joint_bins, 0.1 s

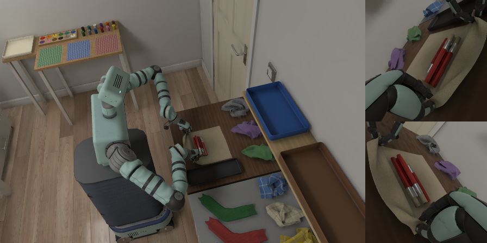R joints 55 58 -67 129 51 -82 92, 430 -126 797, 0 0 -100, 94 35 0, 0, tips 13 35 103, 17 46 105, 3 46 104. L joints 72 52 -85 126 50 -81 105, 432 77 796, 1 0 -100, -93 37 -1, 0, tips 13 -38 102, 19 -48 105, 4 -46 103. Torso joints 202. Base. Camera 284 -1055 2262, 8 64 -76, 97 -22 -9

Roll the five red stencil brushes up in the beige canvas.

132 127 129 126 137 125 128 0 128 128 128 128 128 128 128 128 128 133 127 129 125 140 127 126 0 128 128 128 128 128 128 128 128 128 128 128 128 128
